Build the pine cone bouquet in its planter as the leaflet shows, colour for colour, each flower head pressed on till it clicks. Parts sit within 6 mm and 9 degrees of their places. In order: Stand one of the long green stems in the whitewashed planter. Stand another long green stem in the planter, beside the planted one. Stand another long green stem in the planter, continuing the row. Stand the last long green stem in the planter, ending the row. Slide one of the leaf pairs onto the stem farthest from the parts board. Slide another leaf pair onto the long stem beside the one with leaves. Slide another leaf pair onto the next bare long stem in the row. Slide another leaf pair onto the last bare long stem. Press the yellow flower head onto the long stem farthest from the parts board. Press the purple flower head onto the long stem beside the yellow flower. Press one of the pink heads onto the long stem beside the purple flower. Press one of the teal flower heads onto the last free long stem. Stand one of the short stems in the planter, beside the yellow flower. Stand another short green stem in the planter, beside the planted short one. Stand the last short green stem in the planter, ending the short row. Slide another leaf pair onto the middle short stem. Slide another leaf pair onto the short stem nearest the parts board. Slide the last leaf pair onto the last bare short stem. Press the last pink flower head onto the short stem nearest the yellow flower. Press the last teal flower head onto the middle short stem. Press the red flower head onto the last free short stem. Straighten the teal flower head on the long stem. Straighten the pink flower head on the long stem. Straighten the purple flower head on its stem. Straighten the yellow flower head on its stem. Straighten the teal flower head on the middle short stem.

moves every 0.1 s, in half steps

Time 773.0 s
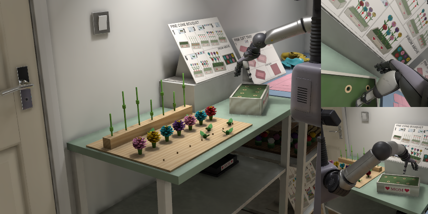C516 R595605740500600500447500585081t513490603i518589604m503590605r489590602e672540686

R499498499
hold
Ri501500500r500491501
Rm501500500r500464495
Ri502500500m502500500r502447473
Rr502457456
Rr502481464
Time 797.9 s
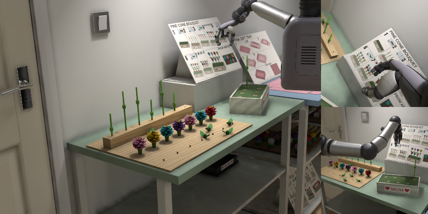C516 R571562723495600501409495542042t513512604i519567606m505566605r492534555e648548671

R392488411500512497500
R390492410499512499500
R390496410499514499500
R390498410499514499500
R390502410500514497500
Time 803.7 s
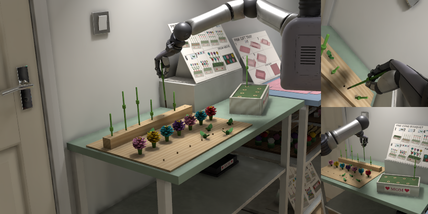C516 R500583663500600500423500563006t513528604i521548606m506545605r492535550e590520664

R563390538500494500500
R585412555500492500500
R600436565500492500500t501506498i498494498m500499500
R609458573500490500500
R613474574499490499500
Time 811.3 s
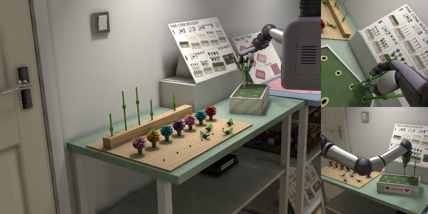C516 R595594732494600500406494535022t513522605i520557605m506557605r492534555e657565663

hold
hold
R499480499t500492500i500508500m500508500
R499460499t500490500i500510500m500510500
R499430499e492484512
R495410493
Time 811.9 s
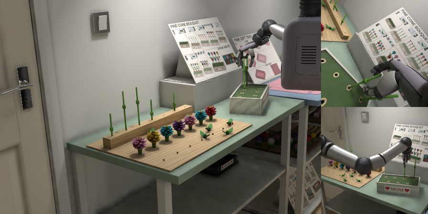C516 R595587732494600500406494535041t513513605i520566605m506566605r492534555e656564663

R476396479
R451394459500502500500
R424408440499504499500
R407426424499506499500
R395446417499506499500
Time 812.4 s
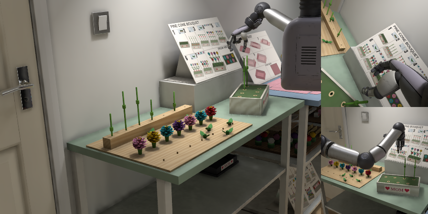C516 R583568722494600500407495537042t513512605i520566605m506567605r492534555e654558666

R389458411500506500500
R387466410500506500500
R387472407499508499500
R387478407499508499500
R387482407499510499500
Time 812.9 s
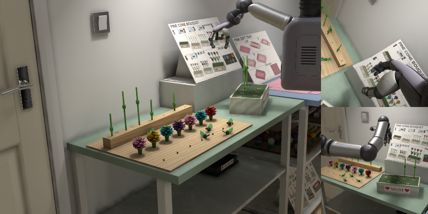C516 R560562703496600500409496542042t513512605i520566605m506567605r492534555e649549670

R386488409500510500500
R384490407500512500500
R384494407499512499500
R386496406499512499500
R386500406499512499500
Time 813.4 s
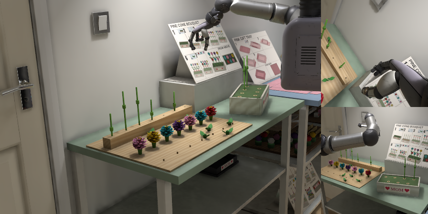C516 R537561684497600500413497549042t513512605i520566605m506567605r492534555e635533674

R386502406500512500500
R386506406500512500500
R387508407499512499500
R387512407499512499500
R387514407500510497500
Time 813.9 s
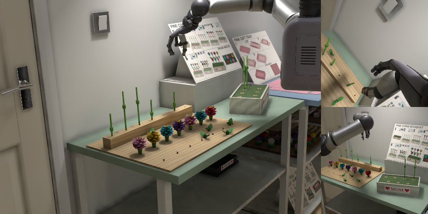C516 R514563665499600500418499557042t513512605i520566605m506567605r492534555e610517670

R387518407501510499500
R387520407500508500500
R387526407500508500500e376500432
R390530410
R393538410500506500500
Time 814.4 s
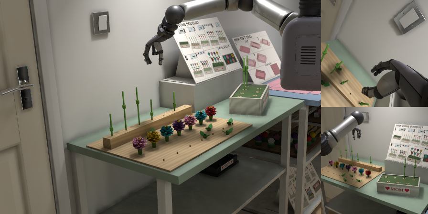C516 R490568646501600500421501561042t513512605i520566605m506567605r492534555e583513656

R399546415
R415554427501504501500
R435560444
R463558467
R482550484e478534486
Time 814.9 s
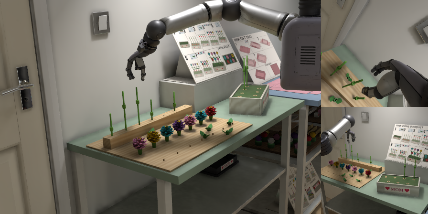C516 R475580634501600500423500563042t513512605i520566605m506567605r492534555e566520641

R496532496
hold
hold
hold
R503498497
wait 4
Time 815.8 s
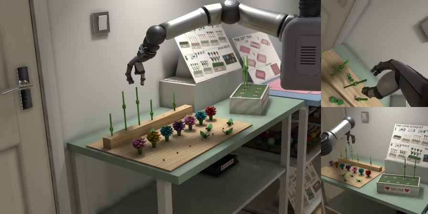C516 R475583634500600500422500563042t513512605i520566605m506567605r492534555e565523641

hold
R504498498
hold
hold
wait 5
R501522496t500507500i500495500m500495500
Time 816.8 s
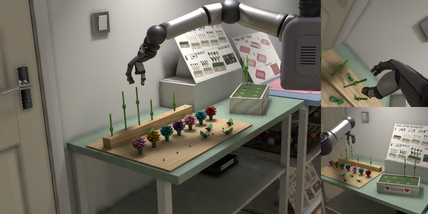C516 R475583634500600500422500563042t513512605i520566605m506567605r492534555e565523641

R500548494499502501500
R500576494i500495500m500495500
R500584497t500505500i500495500m500495500
R501576499500500500500t500504500i500495500m500495500
R501558499t500504500i500495500m500495500
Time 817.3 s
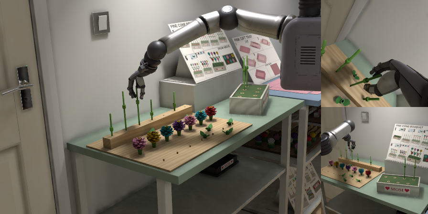C516 R475598633500600499423500564025t513521605i520558605m506558605r492534555e563528640

R501534496t500505500i500495500m500495500
Rt500505500i500495500m500495500
Rt500505500i500495500m500495500
Rt499505500i500495500m500495500
Rt499505500i500495500m500495500
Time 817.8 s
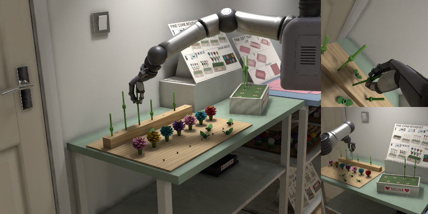C516 R475601633500600500423500564010t513528605i520550605m506550605r492534555e562530639

Rt500505500i500495500m500495500
Rt500501500i500495500
Rt501505498i499498499m499498499
Rt501508497m499498498r500500498
Rt501509497
